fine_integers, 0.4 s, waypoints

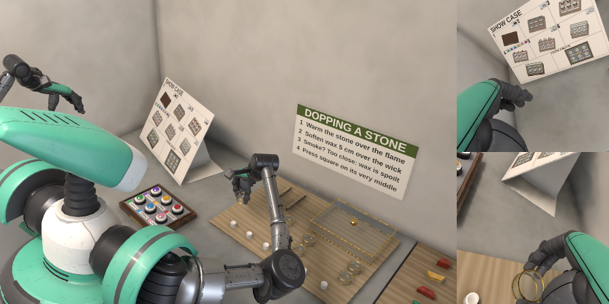R 573 -65 100, 0 0 -100, 51 86 0, 32, tips 15 23 124, 24 70 125, 5 70 125, -10 43 55, -22 42 51. L 332 462 325, 0 0 -100, -100 0 0, 96, tips 15 12 123, 21 -106 124, 4 -106 125, -13 -107 122, -28 -104 102. Base. Camera -309 -636 932, 69 49 -53, 59 -81 1
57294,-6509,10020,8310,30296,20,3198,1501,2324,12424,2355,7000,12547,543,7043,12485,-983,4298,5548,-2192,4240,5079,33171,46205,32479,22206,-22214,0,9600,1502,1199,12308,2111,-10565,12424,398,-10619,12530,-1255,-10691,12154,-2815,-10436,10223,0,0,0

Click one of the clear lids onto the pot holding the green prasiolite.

50704,6740,10007,6475,30746,32,1739,1713,4576,11820,2268,5773,12300,630,5926,12176,-999,4280,5562,-2143,4196,5119,33141,46264,32472,22205,-22215,18,9600,1501,1199,12309,2111,-10565,12424,398,-10619,12530,-1256,-10691,12154,-2816,-10436,10223,3,-5,0
